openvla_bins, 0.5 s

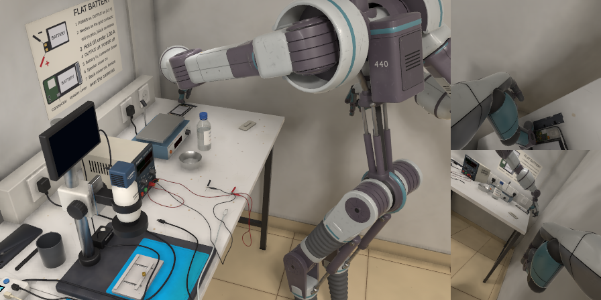R 527 -157 1746, -24 77 59, -91 -40 14, 0, tips 29 54 100, 26 60 154, 8 54 93. L -192 -236 2010, -14 87 47, -20 44 -88, 34, tips 23 -20 139, 23 -96 140, 9 -54 93. Base. Camera 872, 0 -85 -53

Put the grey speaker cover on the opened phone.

128 128 128 128 128 128 0 128 128 128 128 128 128 128 128 128 148 133 120 128 128 128 75 128 129 129 128 128 128 128 128 128 128 128 128
